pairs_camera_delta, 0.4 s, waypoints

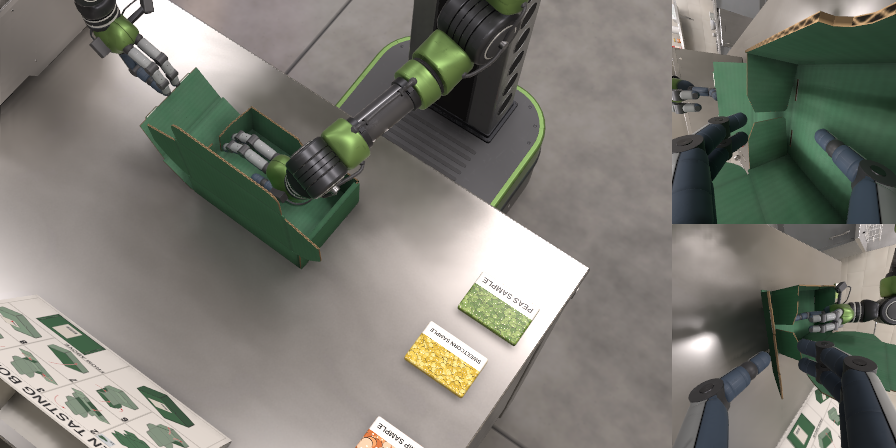R -295 -238 1878, 62 69 37, 48 3 -88, 29, tips 0 -24 145, 12 23 146, -12 23 146. L -153 -106 1903, -68 -29 68, 40 63 66, 73, tips 0 43 146, 12 -48 147, -12 -47 147. Base. Camera 1752, -1 -40 -92

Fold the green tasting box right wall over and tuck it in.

R: position x=+0 y=+2 z=-1 rotation rx=+0.3 ry=-0.3 rz=+0.1 grip=+1 thumb thumb_x=+0 thumb_y=+0 thumb_z=-1 index index_x=+0 index_y=+1 index_z=+0 middle middle_x=+0 middle_y=+0 middle_z=+0 | L: position x=+3 y=+7 z=+9 rotation rx=+0.1 ry=+0.3 rz=-0.2 grip=+28 thumb thumb_x=+0 thumb_y=+27 thumb_z=-4 index index_x=+0 index_y=+0 index_z=+0 middle middle_x=+0 middle_y=+0 middle_z=+0 | base forward=+0 left=+0 turn_left=+0.0
